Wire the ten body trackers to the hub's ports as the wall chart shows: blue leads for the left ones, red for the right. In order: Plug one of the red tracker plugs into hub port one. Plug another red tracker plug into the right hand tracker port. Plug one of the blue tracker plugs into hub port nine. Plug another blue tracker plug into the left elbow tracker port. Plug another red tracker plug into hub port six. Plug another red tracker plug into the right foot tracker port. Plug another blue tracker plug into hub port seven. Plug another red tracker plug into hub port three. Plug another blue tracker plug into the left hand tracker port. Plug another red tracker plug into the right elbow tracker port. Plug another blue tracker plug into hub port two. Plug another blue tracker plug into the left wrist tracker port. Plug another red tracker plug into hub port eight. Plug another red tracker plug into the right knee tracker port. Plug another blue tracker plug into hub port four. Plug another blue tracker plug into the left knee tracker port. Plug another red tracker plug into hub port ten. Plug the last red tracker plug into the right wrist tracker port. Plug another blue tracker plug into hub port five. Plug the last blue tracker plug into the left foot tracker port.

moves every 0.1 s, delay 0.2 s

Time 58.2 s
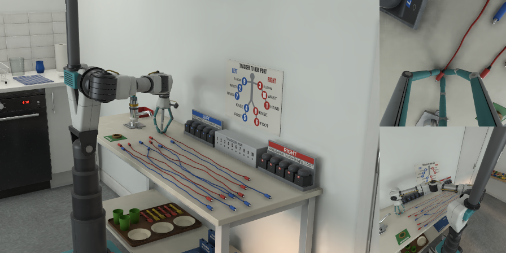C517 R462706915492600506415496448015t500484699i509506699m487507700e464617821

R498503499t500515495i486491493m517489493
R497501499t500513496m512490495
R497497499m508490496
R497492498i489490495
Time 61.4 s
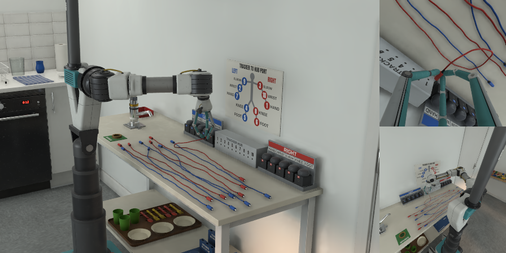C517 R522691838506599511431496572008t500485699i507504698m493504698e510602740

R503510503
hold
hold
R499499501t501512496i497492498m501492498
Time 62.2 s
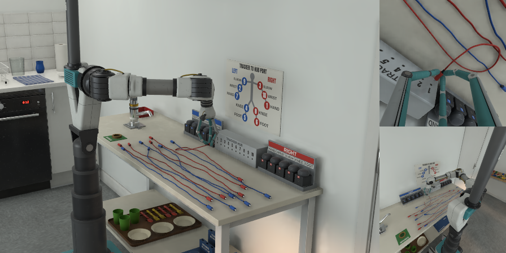C517 R525697839507599512431496572008t500485699i507504698m493504698e510605741

R498499501
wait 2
R500499504500501500500t501519493i490487494m509487495
R502499506499503501500t501526489i481481488m518482489
R504499507t501527489i480481488m519481489
R506499506t501527489i481481488m518481489
R505499504i482481489m517481490
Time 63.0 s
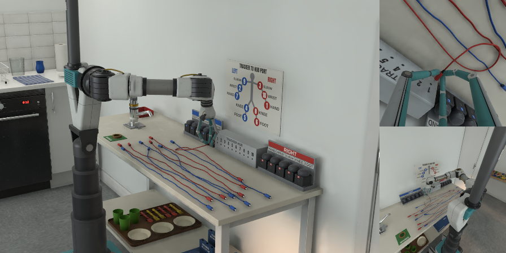C517 R526697840506599511432496573006t500486698i505504697m494504698e510605744

R504499503
R503499503
R503499503501499499500
R503498503502498497500
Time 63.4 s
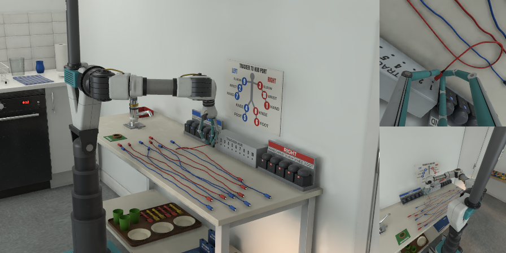C517 R528697842506599511433496574006t500486698i505504697m494504698e510606745

R503498502503497495500t501528489i483480489m516481490
R503498502504496494500
R504498503505495493500t501530487i481479487m517480489
R505498504505495493500t501533486i477476485m521478487
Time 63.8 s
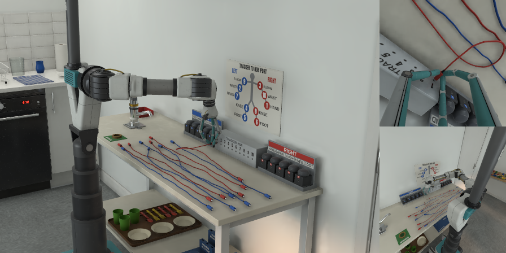C517 R529697842508599513431497572006t500486698i506504697m494504698e510606744

R505498505505495493500t501535484i473474482m524476484
R506497506505496494500t501534485i472473481m525475483
R507497506504497495500t501533485
Rt501533485
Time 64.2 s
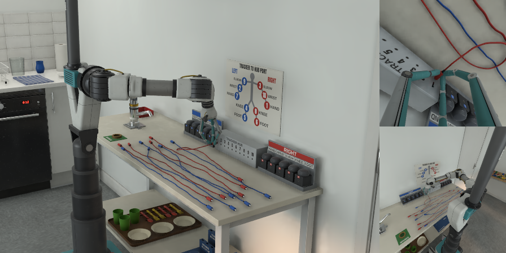C517 R530697843514597518427498569005t500486698i505504697m495503698e510607741

R505496506502498497500
Rt501534485i473472481m523475484
hold
Rt500533486i465479478m535480478
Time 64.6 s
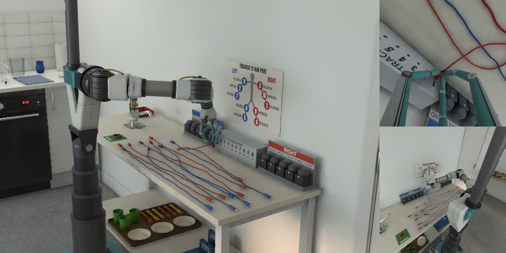C517 R531697843516597520426498567005t500486698i505504697m495503697e510607740

hold
R503497504
R499497502
R496497500t500516494i482488491m518488491
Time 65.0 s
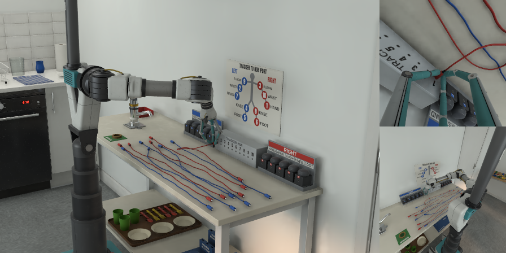C517 R531697843517597520426499567005t500487698i505505697m497504697e510607740

R494497499t500499500i500500501m500499500
R494497499i501501500m499500500
R494497499t500499500i502501500m499501500
R494496498500500500500t500500499i502501500m499501500
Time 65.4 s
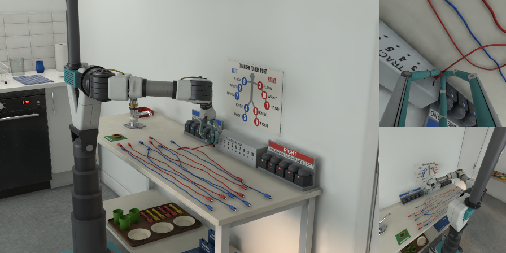C517 R530697843517596521425499567008t500483698i505505698m494504698e510607738

R495495498i502501500m499501500
R494488498
R492478496e500487492
R491469490500503500500t500495501i508503501m492505501e500482488
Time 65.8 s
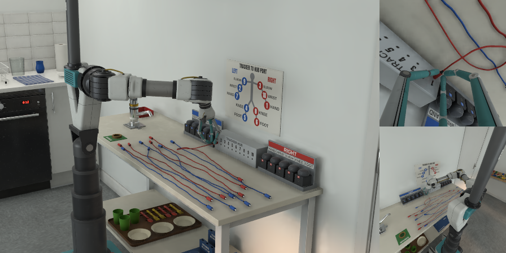C517 R529696842517596521425499567011t500483697i507506698m494505698e510607737

R493464482499508501500t500495502i509504501m490505501
R500468470499516501500t500497502i508503501m491504501
R508478458499525502500
R516488448498533503500
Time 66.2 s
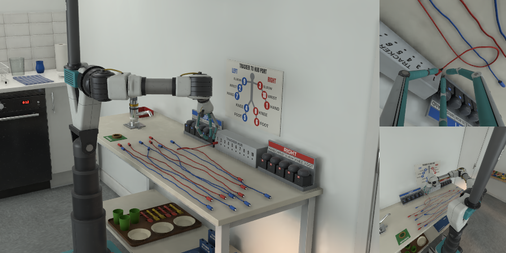C517 R527686837518596520431499572027t500479699i516510699m484510699e510601732

R522494442498538504500
R525496440498540505500i501500501m499500501e493496463
R525498439499541504500
R526498439500541504500m499500500
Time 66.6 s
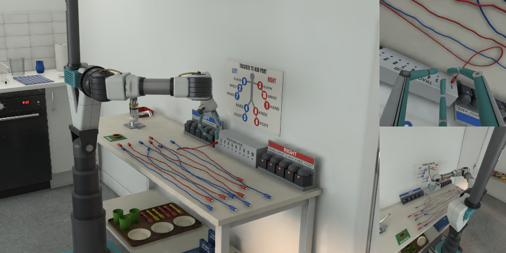C517 R534683819520597511463498593028t500479700i517510699m483510699e509600721

R525499438500541504500
R526499438500541504500
R526498438501541504500e488501465
R526498438501540504500e488500468
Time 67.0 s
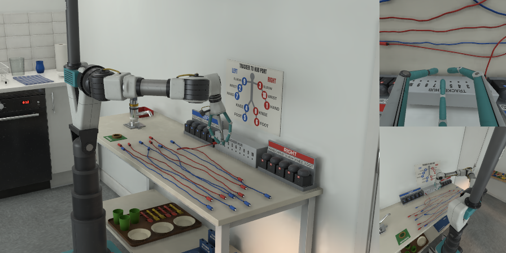C517 R542683801519598503503496600029t500479700i518510700m482510699e507600712

R526498438502540503500e487501468
R526498438502541503500e486501469
R526498437502541503500e486502471
R525501439503538502500e487502474
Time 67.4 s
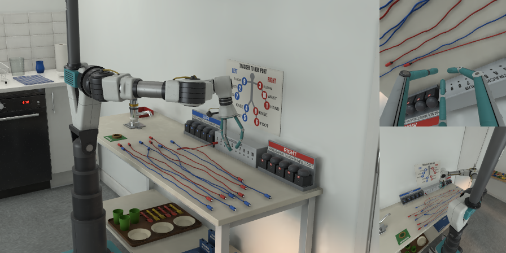C517 R552683778514599497552496585029t500479700i518510700m482510699e502600698

R524507443503534502500
R521516450502526501500
R517526459501517500500
R512530469500509500500
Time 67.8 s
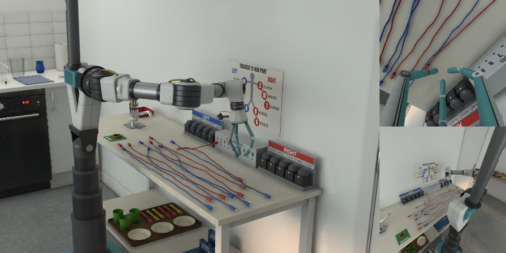C517 R560685759509600496581495559029t500479700i518510700m482511699e497601690

R507527479
R503518487
R501509494
hold
